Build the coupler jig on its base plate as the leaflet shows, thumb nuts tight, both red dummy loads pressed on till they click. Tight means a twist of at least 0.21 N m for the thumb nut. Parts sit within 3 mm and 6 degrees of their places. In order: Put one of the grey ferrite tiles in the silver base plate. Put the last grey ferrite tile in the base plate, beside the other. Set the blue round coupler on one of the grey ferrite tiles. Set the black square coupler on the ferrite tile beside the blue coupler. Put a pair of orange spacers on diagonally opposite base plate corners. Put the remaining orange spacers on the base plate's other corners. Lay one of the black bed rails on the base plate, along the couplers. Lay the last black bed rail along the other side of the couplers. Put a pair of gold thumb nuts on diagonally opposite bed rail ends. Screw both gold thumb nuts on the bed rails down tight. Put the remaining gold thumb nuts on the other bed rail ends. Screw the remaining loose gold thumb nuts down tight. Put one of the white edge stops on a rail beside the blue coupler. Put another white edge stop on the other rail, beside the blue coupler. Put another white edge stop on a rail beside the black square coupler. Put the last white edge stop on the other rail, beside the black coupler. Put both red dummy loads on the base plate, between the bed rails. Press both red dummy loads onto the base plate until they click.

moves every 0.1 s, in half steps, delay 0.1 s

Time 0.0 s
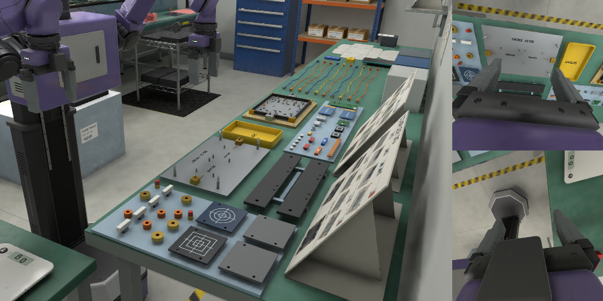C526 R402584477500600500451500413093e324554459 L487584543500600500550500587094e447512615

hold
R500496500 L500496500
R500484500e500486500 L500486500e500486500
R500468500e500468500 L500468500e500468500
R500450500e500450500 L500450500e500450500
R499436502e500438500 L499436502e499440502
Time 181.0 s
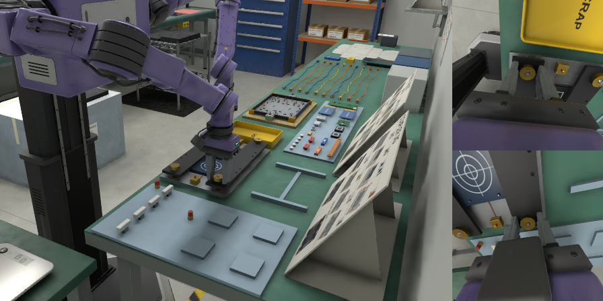C526 R500638490500600500593500463035e453541434 L501638571500600500592500461035e496517622

R500500500500372500500e492526490 L501500498500356500500e482532529
R500500500500374500500 L500500500500356500500
R500500500498374499500e492524490 L500500500500354500500e482528529
R500500500498374499500 L500500500500354500500
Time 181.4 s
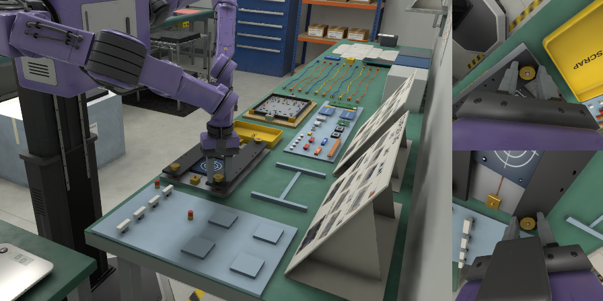C526 R500638490500600500592500539035e452546432 L501638571500600500589500546035e493522628

R500500500498374499500e493524493 L498500499500356500500e483528525
R500500500500374500500 L500500500500356500500
R500500500500374500500e493524493 L498500499500356500500e484528520
R500500500500374500500 L500498500500354500500
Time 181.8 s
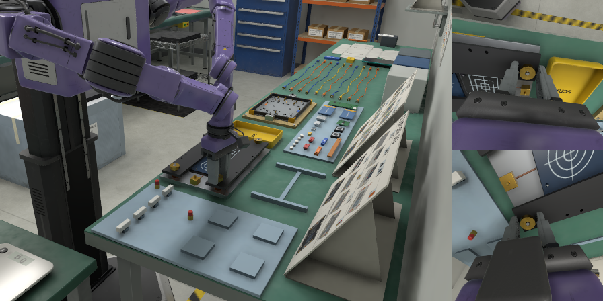C526 R500638490500600500547500588035e451549431 L501638571500600500530500595035e490526631

R498500499500374500500e492522494 L500500500499354502500e480528518
R498500499500374500500 L500500500499354502500
R498500499500390500500e493518495 L500500500500376500500e484524516
R500500500500426500500 L500500500500416500500
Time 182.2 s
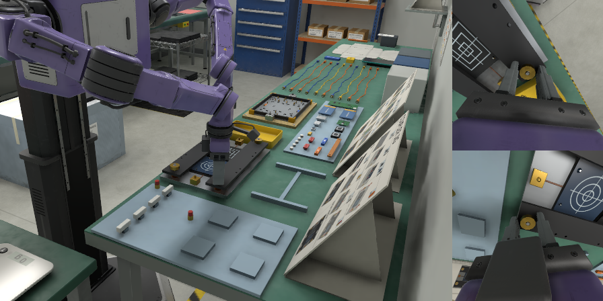C526 R499638490500600500480500598035e450552430 L501638571500600500454500589035e488529634

R500500500500462500500
hold
R500500500500498500477 L500500500500496500477
R500500500500500500500 L500500500500500500500
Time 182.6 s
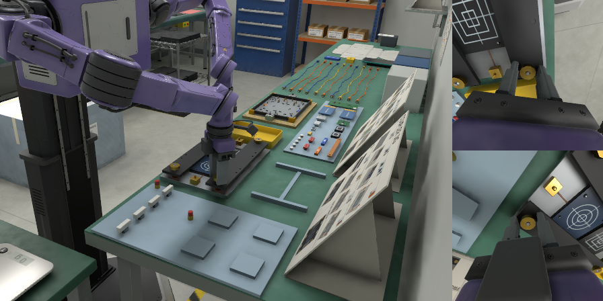C526 R500638490500600500457500590035e450553430 L501638571500600500432500573035e487531635

hold
R500500500
R500500500500518500500 L498500499500520500500
R500500500500554500500e502494501 L498500499500562500500e507492493
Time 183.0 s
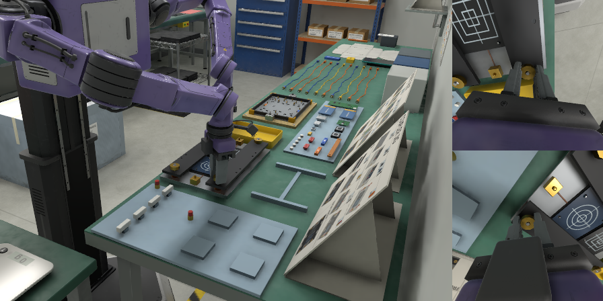C526 R499638490500600500457500591025e450553430 L501638571500600500432500573025e487531635

R500500500500590500500 L498500499500604500500
R500500500500614500500e505486503 L498500499500632500500e515480486
R500500500500622500500 L498500499500642500500e515476486
R500500500500626500500 L500500500500646500500
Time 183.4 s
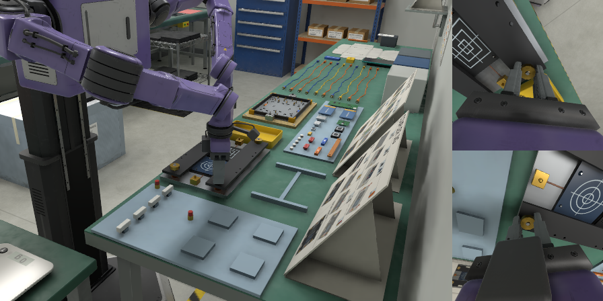C526 R499638490500600500510500600025e451550430 L501638571500600500487500599025e489528633

R500500500500626500500e507482505 L500500500500646500500e516480480
R500500500500626500500 L500500500500646500500
R500500500500626500500e505482506 L500500500500646500500e515480479
R500500500500626500500 L499500502500646500500
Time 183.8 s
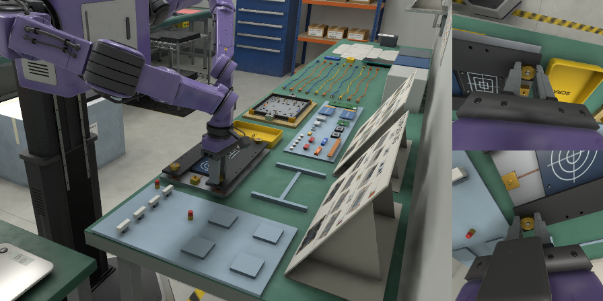C526 R499638490500600500570500571025e452547431 L501638571500600500561500579025e492524629

R500500500500628500500e505480506 L499500502500646500500e515476479
R500500500500628500500 L499500502500648500500
R500500500500628500500e506480509 L499500502500648500500e515474474
R500500500500626500500 L499500502500648500500
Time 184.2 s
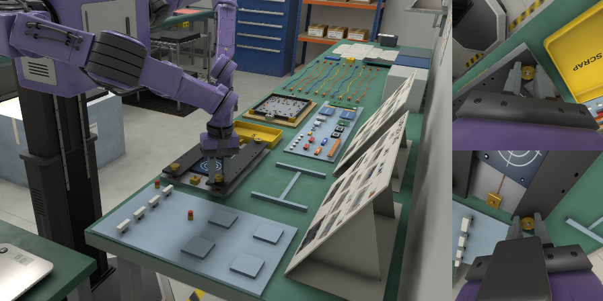C526 R499638490500600500600500510025e453544433 L501638571500600500599500512025e494520625

R500500500500626500500e506478509 L499500502500646500500e516474470
R500502500500626500500 L499500502500646500500
R500502500500626500500e506478512 L501500503500646500500e517472465
R500502500500628500500 L502500501500646500500
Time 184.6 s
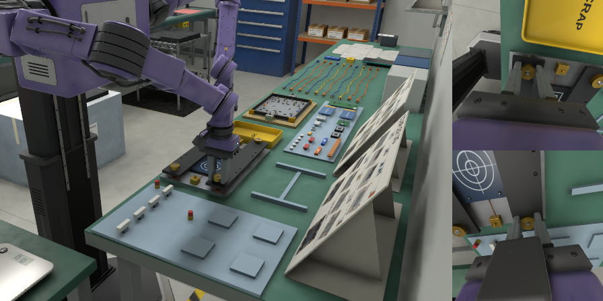C526 R500638490500600500583500445025e454540435 L500638571500600500578500437025e497516620

R500502500500628500500e505478513 L502500501500646500500
R500502500500628500500 L502500501498646499500
R500502500500626500500e506474516 L502500501498646499500e516470453
R500502500500626500500 L502500501500648500500
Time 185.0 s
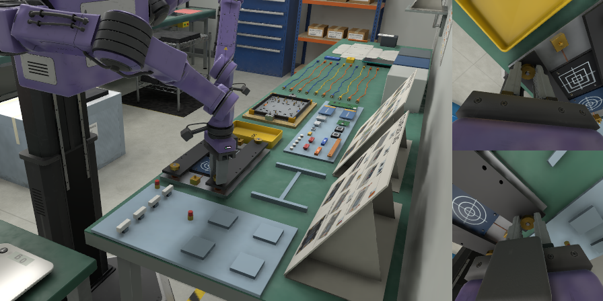C526 R500638490500600500529500404025e455536437 L500638571500600500510500401025e500511613

R500502500500626500500e506472519 L502500501500648500500e514470441
R500502500498626499500 L502500501500648500500
R500502500500626500500e506472523 L502500501500646500500
R500502500500626500500 L502500501500646500500
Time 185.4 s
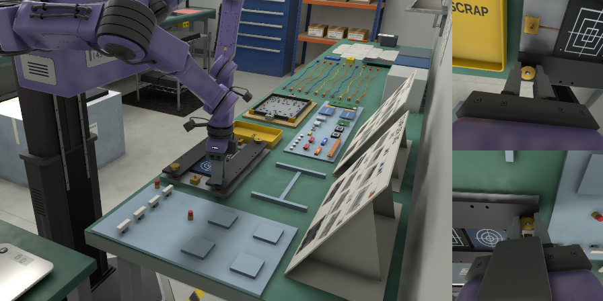C526 R500638490500600500462500407025e456531441 L500639571500600500436500423025e503506603

R500502500500628500500e505470528 L500500500500646500500
R501502498500628500500 L500500500500646500500
R501502498500626500500e504470532 L500500500500646500500
R501502498500626500500e505470535 L500500500500646500500
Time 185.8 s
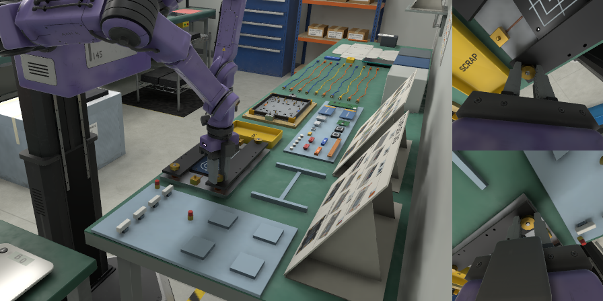C526 R499638490500600500416500446025e457527444 L501639571500600500402500482025e504502592

R501502498500626500500 L500500500500646500500e501488428
R501502498498626499500 L500500500500646500500
R501502498498610499500e503474538 L500500500500626500500
R501502498498574499500 L500500500501584498500
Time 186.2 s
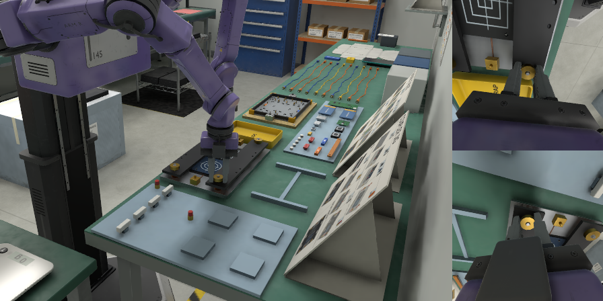C526 R499638490500600500402500518025e458522452 L501639571500600500424500565025e504500579

hold
L499500502501514498500
hold
hold
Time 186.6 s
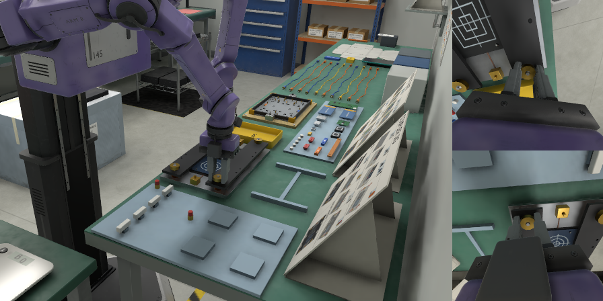C526 R499638490500600500406500534025e458521453 L501639571500600500437500578025e504500577

R500500500500500500500
hold
hold
hold
R500500500500500500500
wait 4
R500500500500500500510 L499500502500498500510
hold
